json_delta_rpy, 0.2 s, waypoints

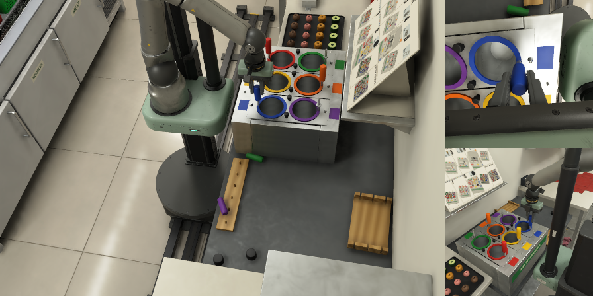R 82 353 273, 0 0 -100, -1 -100 0, 23. Base. Camera 1207 606 1501, -56 -21 -80, -21 97 -11

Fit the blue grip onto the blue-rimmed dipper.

{"arm": {"position": {"x": -0.5, "y": -0.8, "z": 0.0}, "grip": 0.36}}
